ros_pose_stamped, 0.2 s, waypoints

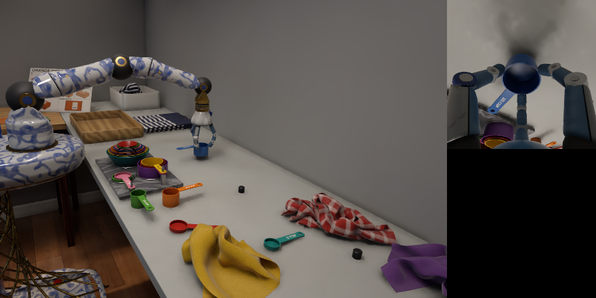R 687 -89 67, 0 0 -100, 17 -99 0, 60, tips 0 -38 147, 33 19 147, -33 20 147. Base. Camera 65 -1258 503, 50 80 -33, 85 -52 4
pose: {position: {x: 0.6870, y: -0.0888, z: 0.0665}, orientation: {x: -0.996, y: -0.085, z: 0.001, w: 0.001}}
gripper: {position: 0.0602}
thumb: {thumb_x: 0.0000, thumb_y: -0.0380, thumb_z: 0.1468}
index: {index_x: 0.0329, index_y: 0.0192, index_z: 0.1465}
middle: {middle_x: -0.0327, middle_y: 0.0196, middle_z: 0.1466}
base: {forward: 0.0000, left: 0.0000, turn_left: 0.000}

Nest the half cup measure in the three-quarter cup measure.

pose: {position: {x: 0.6684, y: -0.0964, z: 0.1112}, orientation: {x: -0.990, y: -0.142, z: 0.001, w: 0.001}}
gripper: {position: 0.0458}
thumb: {thumb_x: 0.0000, thumb_y: -0.0287, thumb_z: 0.1448}
index: {index_x: 0.0224, index_y: 0.0132, index_z: 0.1438}
middle: {middle_x: -0.0212, middle_y: 0.0128, middle_z: 0.1436}
